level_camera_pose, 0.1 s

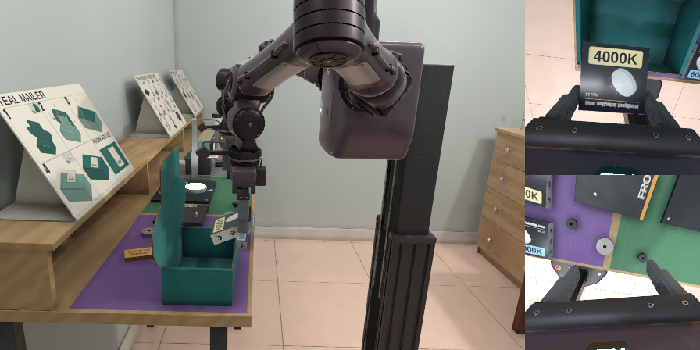R -95 350 1256, 0 100 0, -30 0 95, 98. L -30 332 818, 0 100 0, -3 0 100, 89. Base. Camera 504, 1 28 96, 100 -3 0
R476588564500600500470500595098 L493583455500600500497500600089 B500500500

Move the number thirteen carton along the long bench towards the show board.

L493583455500600500497500600087 B500496499
